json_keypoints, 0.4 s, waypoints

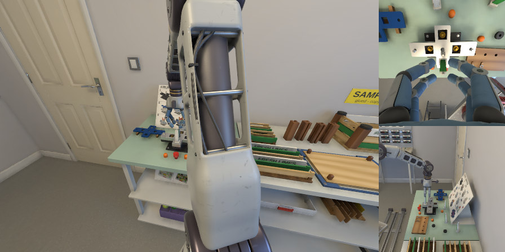R 712 -320 164, -1 4 -100, -90 -44 -1, 24, tips 18 -20 147, 18 20 146, -18 20 146, -18 -20 147. Base. Head -52 31. Camera 295 119 511, 52 -68 -51, -79 -61 0
{"arm": {"points": [713.2, -324.9, 283.8, 731.6, -310.2, 164.1, 692.0, -329.9, 163.7], "thumb": [18.2, -19.9, 147.0], "index": [18.4, 20.3, 146.1], "middle": [-18.4, 19.9, 146.4], "ring": [-18.4, -19.6, 146.8]}, "base": [0.0, 0.0, 0.000], "head": [-0.915, 0.540]}

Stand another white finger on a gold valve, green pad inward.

{"arm": {"points": [782.0, -436.3, 234.6, 801.6, -424.1, 114.7, 762.8, -446.4, 114.4], "thumb": [18.2, -19.8, 147.0], "index": [18.4, 20.1, 146.1], "middle": [-18.4, 20.0, 146.3], "ring": [-18.4, -19.1, 146.5]}}
